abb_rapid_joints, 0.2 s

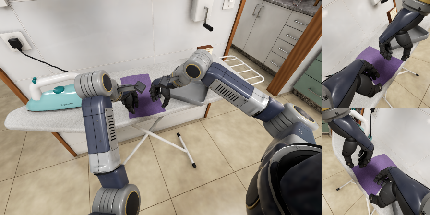R joints 54 71 -72 100 69 -72 20, 524 -169 936, -5 15 -99, 92 38 1, 36, tips 15 21 124, 21 72 125, 4 72 125, -12 73 122, -27 75 109. L joints -46 50 28 88 -11 -96 -7, 526 -66 936, -6 -14 -99, -91 42 -1, 17, tips 15 -31 124, 21 -63 125, 4 -63 126, -13 -64 122, -28 -65 109. Torso joints 516. Camera 108 -29 1377, 64 -23 -73, -34 -94 0
T_ROB_R: MoveAbsJ [54.0,70.6,-72.1,99.8,69.0,-71.8,20.0], vmax, fine, tool0;
T_ROB_R: g_MoveTo 36.1;
T_ROB_R: Set_thumb [15.3,21.4,124.0];
T_ROB_R: Set_index [20.6,72.3,125.2];
T_ROB_R: Set_middle [4.1,72.5,125.1];
T_ROB_R: Set_ring [-12.4,72.7,121.9];
T_ROB_R: Set_little [-27.4,75.3,109.2];
T_ROB_L: MoveAbsJ [-46.3,49.8,28.0,88.3,-11.1,-95.6,-6.5], vmax, fine, tool0;
T_ROB_L: g_MoveTo 17.1;
T_ROB_L: Set_thumb [15.1,-30.6,124.1];
T_ROB_L: Set_index [20.9,-62.8,125.2];
T_ROB_L: Set_middle [4.2,-62.7,125.5];
T_ROB_L: Set_ring [-13.0,-63.7,122.0];
T_ROB_L: Set_little [-27.7,-65.0,109.3];
Set_torso [515.8];

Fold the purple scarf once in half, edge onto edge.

T_ROB_R: MoveAbsJ [53.7,67.5,-74.8,98.9,64.9,-70.0,21.0], vmax, fine, tool0;
T_ROB_R: g_MoveTo 36.2;
T_ROB_R: Set_thumb [15.5,21.1,124.1];
T_ROB_R: Set_index [20.6,72.5,125.2];
T_ROB_R: Set_middle [4.2,72.6,125.2];
T_ROB_R: Set_little [-27.4,75.2,109.2];
T_ROB_L: MoveAbsJ [-45.5,47.3,28.8,85.9,-8.7,-92.2,-8.3], vmax, fine, tool0;
T_ROB_L: g_MoveTo 36.1;
T_ROB_L: Set_thumb [15.1,-21.5,124.1];
T_ROB_L: Set_index [20.9,-71.8,125.2];
T_ROB_L: Set_middle [4.2,-71.8,124.6];
T_ROB_L: Set_ring [-12.9,-72.4,122.0];
T_ROB_L: Set_little [-27.7,-74.2,109.3];
